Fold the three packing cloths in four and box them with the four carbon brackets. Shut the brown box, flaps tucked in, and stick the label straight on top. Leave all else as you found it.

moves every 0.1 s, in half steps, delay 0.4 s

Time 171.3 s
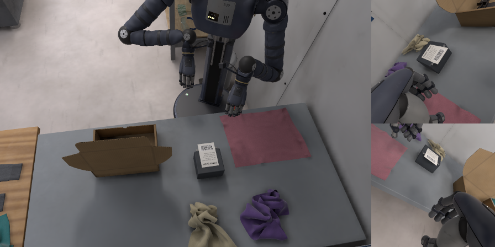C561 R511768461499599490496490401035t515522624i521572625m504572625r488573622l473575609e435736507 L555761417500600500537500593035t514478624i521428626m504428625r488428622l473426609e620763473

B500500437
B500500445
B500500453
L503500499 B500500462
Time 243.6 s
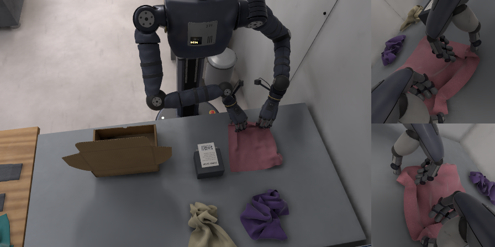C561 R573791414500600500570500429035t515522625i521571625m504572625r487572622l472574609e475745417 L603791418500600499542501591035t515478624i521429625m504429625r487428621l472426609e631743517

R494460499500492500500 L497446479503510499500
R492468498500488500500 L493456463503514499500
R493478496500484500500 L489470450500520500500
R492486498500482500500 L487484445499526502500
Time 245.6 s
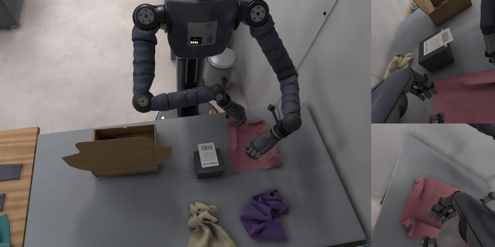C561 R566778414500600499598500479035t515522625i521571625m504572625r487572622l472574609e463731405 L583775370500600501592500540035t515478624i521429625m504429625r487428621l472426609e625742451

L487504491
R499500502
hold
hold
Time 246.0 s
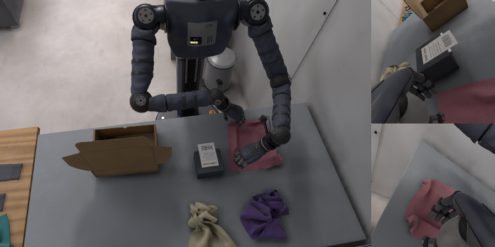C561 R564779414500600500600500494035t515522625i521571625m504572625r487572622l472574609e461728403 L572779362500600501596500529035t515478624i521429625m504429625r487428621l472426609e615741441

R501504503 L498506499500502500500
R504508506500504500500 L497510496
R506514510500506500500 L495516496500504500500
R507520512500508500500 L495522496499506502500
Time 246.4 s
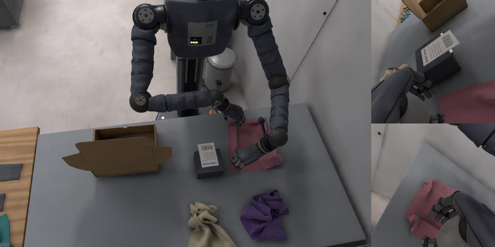C561 R564780414500600500600500496035t515522625i521571625m504572625r487572622l472574609e461728403 L570779361500600500596500527035t515478624i521429625m504429625r487428621l472426609e614741439

R508524515500510500500 L491528496499510502500
R507528517500512500500 L491532496500510500500
R506532514 L492532494500506500500
R505534509500504500500e506516510 L495532496500504500500
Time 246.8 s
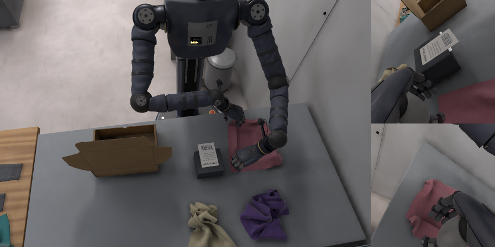C561 R565781415500600500600500494035t515522625i521571625m504572625r487572622l472574609e462729404 L570782360500600500597500526035t515478624i521429625m504429625r487428621l472426609e613741439

R503532504e503510508 L496528498
R501526503e501510507 L500524500
R499520502 L499520502
R500514500 L497514501
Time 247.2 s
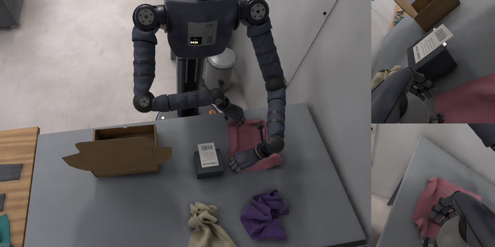C561 R567787418500600500599500487035t515522625i521571625m504572625r487572622l472574609e463735407 L568788359500600500598500520035t515478624i521429625m504429625r487428621l472426609e610741437

hold
R500502500
hold
hold
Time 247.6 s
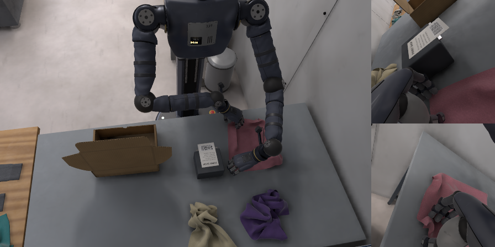C561 R567793419500600500599500486035t515522625i521571625m504572625r487572622l472574609e464737409 L568794359500600500598500519035t515478624i521429625m504429625r487428621l472426609e608742437

R499502502 L500500500
R500504500 L500504500
R500506500 L500506500
R500506500 L500506500
R499506502 L500506500
R499508502
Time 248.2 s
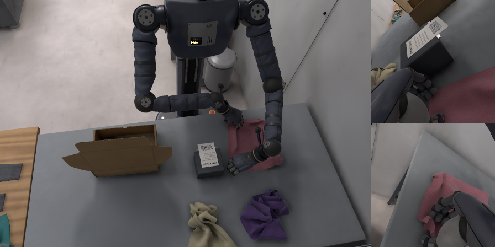C561 R567794418500600500599500486035t515522625i521571625m504572625r487572622l472574609e464737409 L568794359500600500598500519035t515478624i521429625m504429625r487428621l472426609e607743437

R498510499
L500508500i500500501
R498508499m500501501
Rt500501500i500501501 Lt500499501i500499501
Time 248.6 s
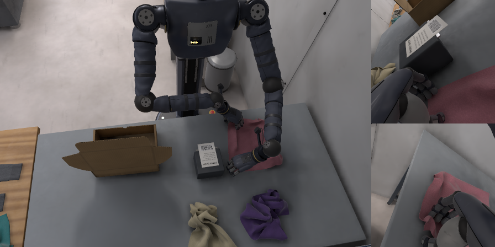C561 R567795419500600500599500486035t515522625i521571625m504571625r487572622l472574609e464738409 L568795359500600500598500519035t515478624i521429625m504429625r487428621l472426609e607743437

L502508501t500499500
hold
Rm501501501 Lt500499500i500498500
Rt500506500i500495500m500496501r500495500l500495500 Lt500494500i500506500m500504501r500504500l500506500
R498508499i500494500 Lt500495500
Rt500506500i500494500m500495500r500495500l500495500 L502506501t500494500m500505500r500504500
R496506498t500505500i500494500m500495500r500495500l500495500 Lt500495500i500507500m500506500r500504500l500505500
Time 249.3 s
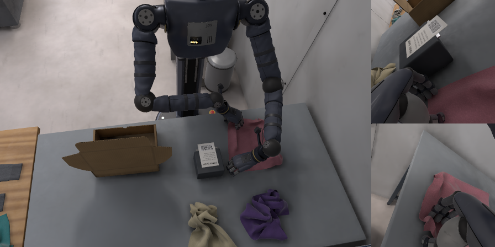C561 R567795419501600500599499486034t515522625i521571626m504571625r487572622l472574609e464738409 L568795359499600500598501519034t515478624i521430626m504429625r487428621l472426609e607743437

Rt500505500i500494500m500495500r500495500l500494500 Lt500495500i500506500m500505500r500504500l500505500
Rt500505500i500494500m500495500r500495500l501494500 L502508501t500495500i500506500m500505500r500504500l500505500
R498508499t500505500i500494500m500495500r500495500l501494500 Lt500495500i500507500m500506500r500504500l500505500
Rt500505500i500494500m500496501r500495500l500494500 L502506501t500495500i500506500m500505500r500504500l500504500
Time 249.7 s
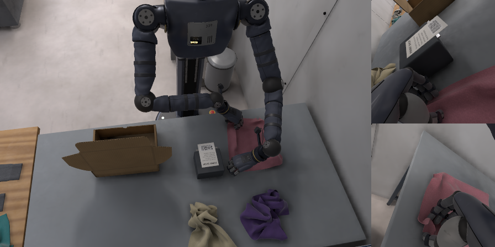C561 R567795419501600500599499486022t515528625i521565626m504566625r487567622l472569609e464738409 L568795359499600500598501519024t515473625i521435626m504434625r487432621l472431609e607743437

R498506499t500505500i500494500m500496501r500495500l500495500 Lt500495500i500507500m500505500r500504500l500505500
Rt500506500i500494500m500495500r500495500l500494500 Lt500495500i500507499m500506500r500504500l501505500
Rt500506500i500493499m500495500r500495500l500494500 L502508501t500495500i500507499m500505500r500504500l501505500
Rt500507499i500492498m500495500r500494500l500494500 Lt500494500i500506499m500506500r500504500l500505500
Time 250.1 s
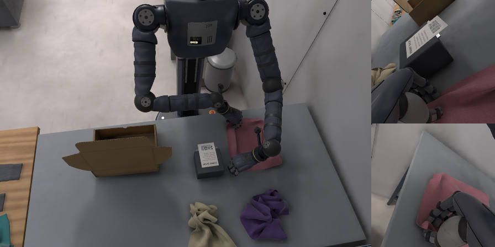C561 R567795419501600500599499486010t515534625i521558626m504560625r487560622l473561609e464738409 L567795359499600500598501519011t515467625i521443626m504441626r487437621l472438609e607743437

Rt500509499i500496499m500495500r500494500l500494500 L502506501t500493499m500506499r500505500l500504500
Rt500504499m500494500r500494500 Lt500498499i500503499m500507499r500505500l500504500
Rt501511497i499493498m500497499 Lt501484495i499509497m501504498r500509500l500505500
Rt502524490i498485494m501493496 Lt503471488i498516494m501507496
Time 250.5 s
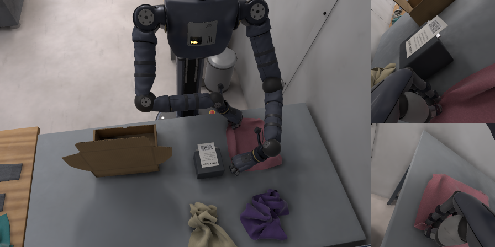C561 R567795419501600500599499486001t515537626i521553626m504554626r487554622l472554610e464738409 L567795359499600500598501519001t515464625i521449626m504447626r487442621l473444609e607743437

Rt504536483i497479491m501491495 Lt505461481i497521490m501509494
R496506498t505539480i497477489m501490494 Lt504461481
Li493519491
Li496520490
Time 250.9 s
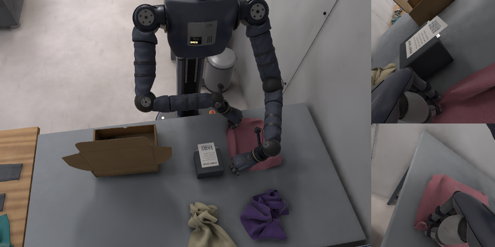C561 R567795419501600500599499486000t515537626i522553626m504551626r487548622l472549610e464738409 L567795359499600500598501519000t515464626i522449626m504450626r487448622l472449609e607743437

Li497521490
Ri497478490
R500508500
hold
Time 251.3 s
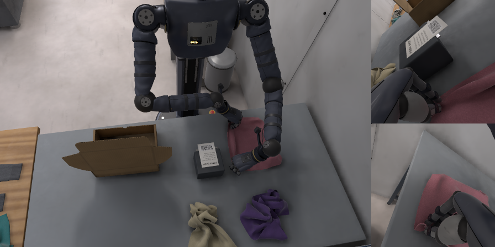C561 R567795419500600500599500486000t515539625i522552626m504552625r487547622l472549610e464738409 L568795359500600500598501519000t514462625i522450626m503448626r487453621l472451609e607743437

hold
hold
R499506497
hold
hold
R498508499
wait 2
R499506497
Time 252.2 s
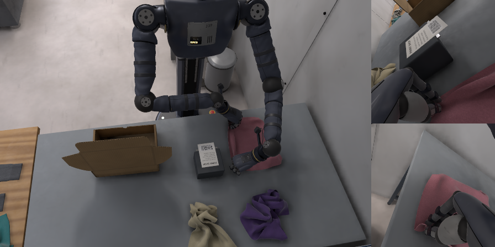C561 R567795419500600500599500486000t515539625i521552626m503552625r487547622l472549610e464738409 L568795359499600500598501519000t514462625i521450626m503448626r487453621l472451609e607743437

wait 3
R498498499498500499500 L503498499
R498486499496498498500 L504486500500498500500
R501470498495498497500 L507468499498498499500
R503454499495498496500 L507454499498498499500
R501442503494496495500 L509442500496496498500
R500436500492494494500 L509436500
R501434498492494494500 L509434500497496501500
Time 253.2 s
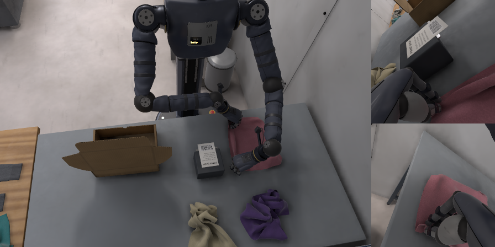C561 R567794419501600499599499487000t515539625i521552626m503552625r487547622l472549610e463738409 L568794359500600500598500519000t514462625i521450626m503448626r487453621l472451609e608743437

R503434499492496494500 L510434498497496501500
R502434501492496494500e500470482 L510434498496496498500
R502434501494494495500 L510432498496496498500
R502434501494494495500 L509432500496496498500
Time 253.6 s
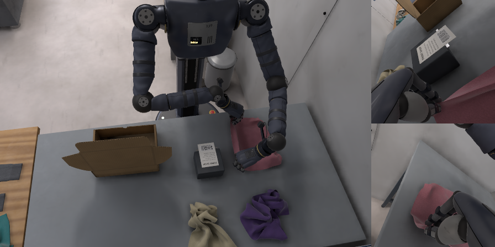C561 R567784418504600495599495489000t515539625i521552626m503552625r487547622l472549610e462734407 L570784359501600498598500521000t514461625i521450626m503448626r487453621l472451609e612741437

R502434501492496494500 L509434500498496499500
R500434500492496494500 L510434498498496499500
R498434499492496494500 L507434499497498501500
R496434498492496494500 L504434497495498502500
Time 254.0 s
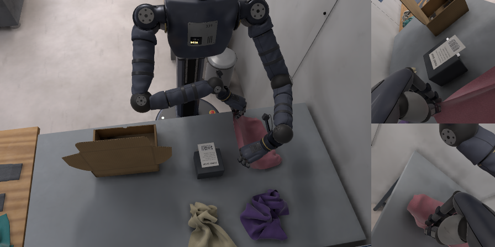C561 R568768418510599489599490494000t515539625i521552626m503552625r487547622l472549610e462728403 L572768358501600495597500525000t514461625i521450626m503448626r487453621l472451609e616737437

R494434499491496496500 L500434496493498501500
R490436497490498497500 L495432496492500503500
R488434497488498497500e499456484 L493434496490502506500
R487434496487498498500 L491434496488502507500
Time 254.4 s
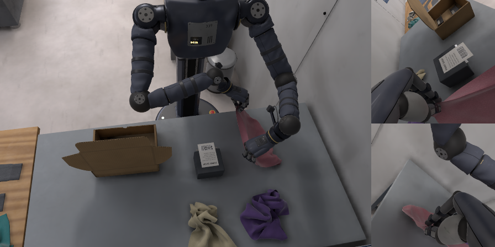C561 R568754418514598483599485498000t515539625i521552626m503552625r487547622l472549610e462722400 L574754358502600493596500527000t514461625i521450626m503448626r487453621l472451609e618733435

R487436496487498498500 L491436496488502505500
R487436496487500498500 L489434495488502505500
R485436495487500498500 L489436495488502505500
R485434495488498497500 L489434495488502507500
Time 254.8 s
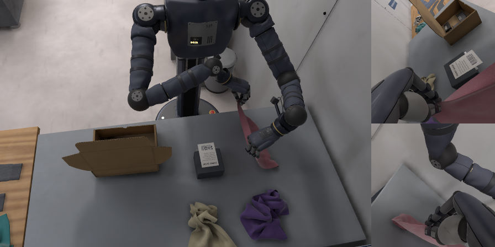C561 R567741417517596477598482501000t515539625i521552626m503552625r487547622l472549610e461714397 L573741357500599488596503527000t514461625i521450626m503448626r487453621l472451609e619729432

R484434497488498497500 L489436495488502507500
R486436497487500498500 L488434492488502505500
R487436496487500498500 L490436493490502506500
R487434496487498498500 L489436495490502506500
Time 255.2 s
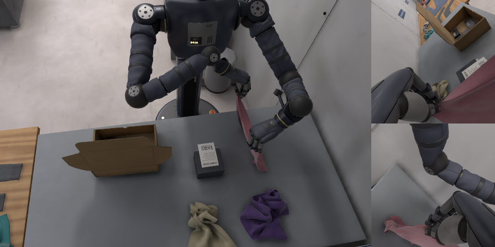C561 R563726415519593467598481503000t515539625i521552626m503552625r487547622l472549610e461705394 L571725355495597478596511525000t514461625i521450626m503448626r487453621l472451609e619725430

R485436495487498498500 L491438496488502505500
R486442497490500497500 L491442496488502505500
R487450498490500497500 L491448496491502505500
R492462498492500498500e491466500 L493462496494502504500
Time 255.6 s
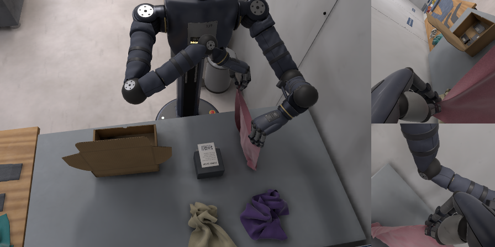C561 R561713414521589460598479506000t515539625i521552626m503552625r487547622l472549610e460696393 L569713354491595471596516523000t514461625i521450626m503448626r487453621l472451609e618720426

R494474499e491474500 L497474496495500502500
R498486499497500501500e498488499 L499488497496500503500
R500494500
hold
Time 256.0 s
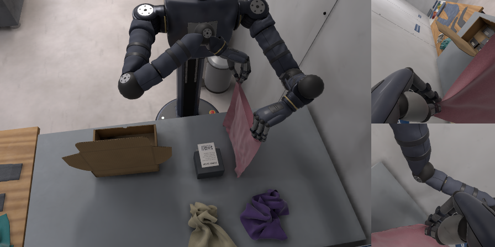C561 R558699413523585453597478508000t515539625i521552626m503552625r487547622l472549610e458688392 L566699353486592463595523519000t514461625i521450626m503448626r487453621l472451609e617715423

hold
hold
hold
hold
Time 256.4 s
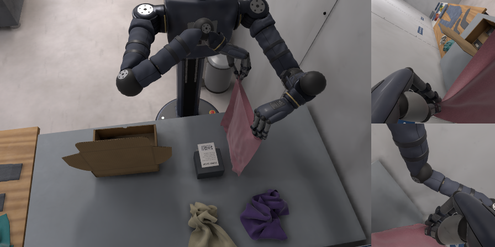C561 R557695412523584450597478509000t515539625i521552626m503552625r487547622l472549610e458684392 L566695352484591461595525518000t514461625i521450626m503448626r487453621l472451609e617713422

hold
hold
hold
hold
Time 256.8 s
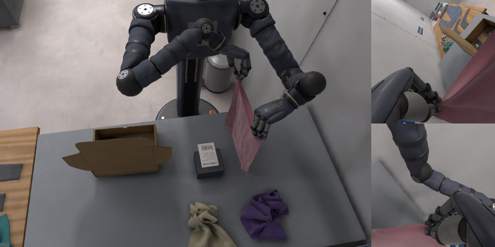C561 R557695412523584450597478509000t515539625i521552626m503552625r487547622l472549610e458684392 L566696352484591461595525518000t514461625i521450626m503448626r487453621l472451609e617713422

hold
hold
hold
hold
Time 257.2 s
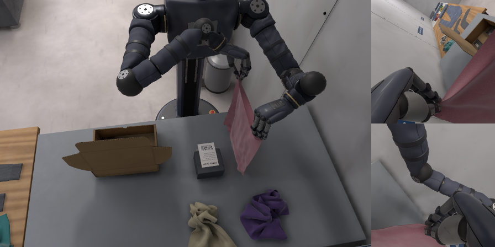C561 R557695412523584450597478509000t515539625i521552626m503552625r487547622l472549610e458684392 L566696352484591461595525519000t514461625i521450626m503448626r487453621l472451609e617713422

hold
hold
hold
hold
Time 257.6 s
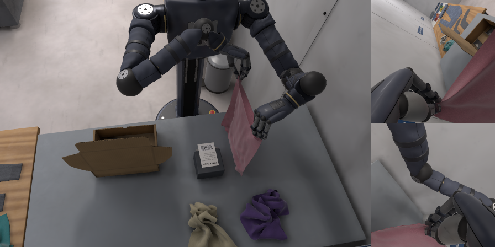C561 R557695412523584450597478509000t515539625i521552626m503552625r487547622l472549610e458684392 L566696352484591461595525519000t514461625i521450626m503448626r487453621l472451609e617713422

hold
hold
hold
hold
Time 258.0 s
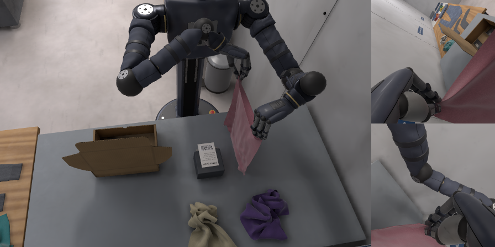C561 R557695412523584450597478509000t515539625i521552626m503552625r487547622l472549610e458684392 L566696352484591461595525519000t514461625i521450626m503448626r487453621l472451609e617713422

hold
hold
hold
hold
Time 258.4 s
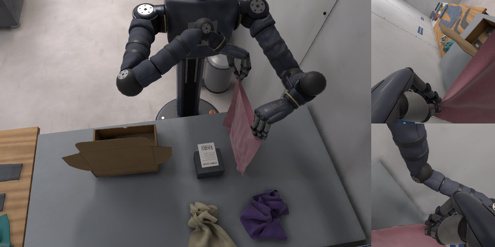C561 R557695412523584450597478509000t515539625i521552626m503552625r487547622l472549610e458684392 L566696352484591461595525519000t514461625i521450626m503448626r487453621l472451609e617713422

hold
hold
hold
hold
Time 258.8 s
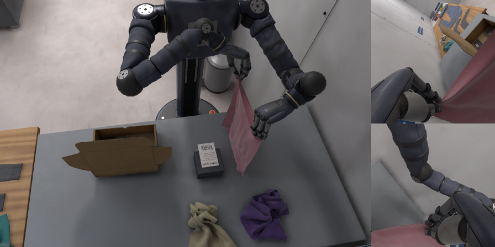C561 R557695412523584450597478509000t515539625i521552626m503552625r487547622l472549610e458684392 L566696352484591461595525519000t514461625i521450626m503448626r487453621l472451609e617713422

R498500499500498500500 L501500498
R491506487501492498500 L511506492500492500500
R481514475501486498500 L519512485498484499500
R474518467501484498500 L523516480499482497500
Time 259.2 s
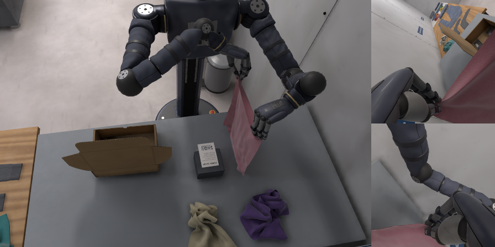C561 R557695412523584450597478509000t515539625i521552626m503552625r487547622l472549610e458684392 L566696352484591461595525519000t514461625i521450626m503448626r487453621l472451609e617713422

R475516465500482500500 L523518480501482498500
R476516466500482500500 L525518481500482500500
R486516473501484498500 L531516486500482500500
R530514499507486495500 L558512508504486495500
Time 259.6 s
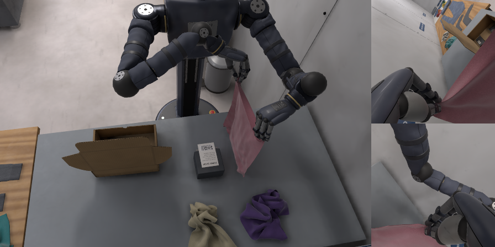C561 R556696411526584452597478513000t515539625i521552626m503552625r487547622l472549610e452687393 L568696351486591461594525522000t514461625i521450626m503448626r487453621l472451609e618714423

R576512526513490491500 L585512531510492494500
R603516544516492490500 L604516542514496494500
R607522546516494490500 L608520544514496494500
R593528541514496489500 L595526538512496493500
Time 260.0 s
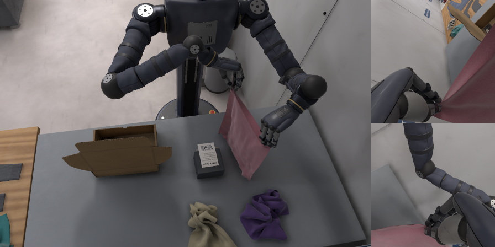C561 R551701403533584456594477526000t515539625i521552626m503552625r487547622l472549610e442694396 L574700347492591459590524536000t514461625i521450626m503448626r487453621l472451609e620716425

R576532535512496490500 L575530532512498495500
R554530526509496491500 L553530524509500495500
R540530519507498495500 L539530517506500496500
R536534518507500495500 L535536515508498497500
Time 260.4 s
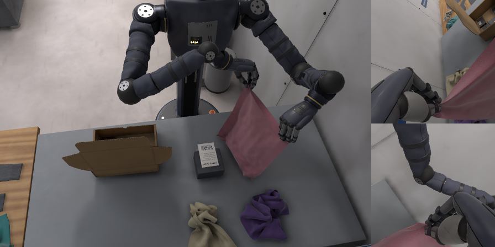C561 R570704410541585467590468530000t515539625i521552626m503552625r487547622l472549610e458699393 L594704354499594467589516542000t514461625i521450626m503448626r487453621l472451609e630715433

R538540518509500495500 L539540517510498498500
R539544517511498496500 L540542518510500498500
R539544517510498498500 L539544515508500497500
R539544517508500497500 L538544514508500497500
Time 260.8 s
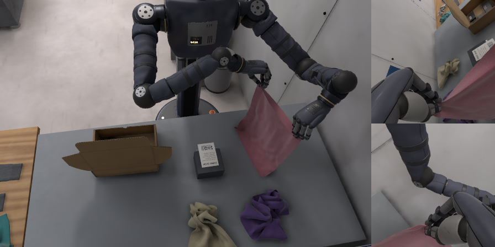C561 R583711416546585475587461529000t515539625i521552626m503552625r487547622l472549610e469707394 L607711360502596473589511544000t514461625i521450626m503448626r487453621l472451609e635717439

R539544517508500497500 L539544517510498498500
R539544517511500496500 L539542517510498498500
R539544517511498496500 L539544515508500497500
R539544517510498498500e525518512 L539544515508500497500
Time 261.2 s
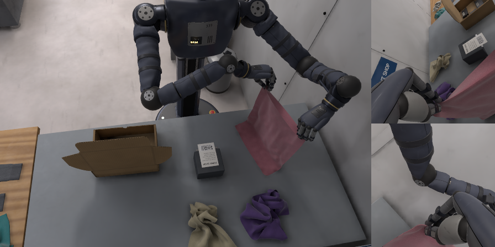C561 R590719419548585480586457528000t515539625i521552626m503552625r487547622l472549610e475715397 L614718363503598479589507545000t514461625i521450626m503448626r487453621l472451609e638719445

R539542517510500498500e523496502 L539544517510498498500
R539542517511500496500e525484499 L539542517510498498500
R537542516509500495500e524494505 L539542515510500498500
R537544516508500497500e526514515 L538544514510500498500
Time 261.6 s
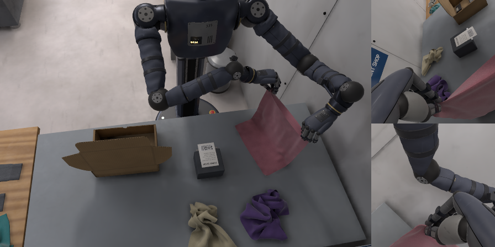C561 R600729423550586488585453524000t515539625i521552626m503552625r487547622l472549610e481722401 L624729367505599486589502546000t514461625i521450626m503448626r487453621l472451609e641720449

R539544517510498498500 L537544516508500497500
R539544517511498496500 L539544517508500497500
R535542515509500495500 L538540514508498497500
R522526511505500498500 L522524509505498498500
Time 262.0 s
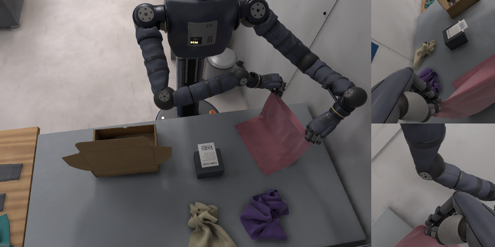C561 R607737426552585493584451522000t515539625i521552626m503552625r487547622l472549610e487721402 L631737370506599492588498547000t514461625i521449626m503448626r487453621l472451609e642721452

L507508504
hold
hold
hold
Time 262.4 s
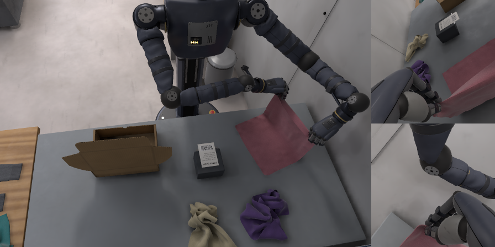C561 R616748430554584500583447518000t515539625i521552626m503552625r487547622l472549610e493725407 L641748374508600499588494547000t514461625i521449626m503448626r487453621l472451609e643722455

hold
hold
hold
hold
